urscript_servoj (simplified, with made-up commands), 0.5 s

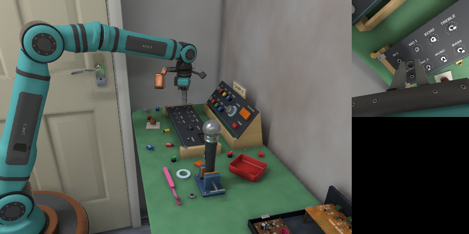R joints -35 17 88 0 75 -141, 686 432 87, 0 -1 -100, -7 -100 1, 19. Camera 730 -729 571, -7 90 -44, 100 7 -1
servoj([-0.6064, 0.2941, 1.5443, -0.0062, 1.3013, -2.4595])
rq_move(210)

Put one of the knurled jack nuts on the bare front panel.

servoj([-0.6332, 0.3298, 1.5312, 0.0021, 1.2785, -2.5656])
rq_move(255)
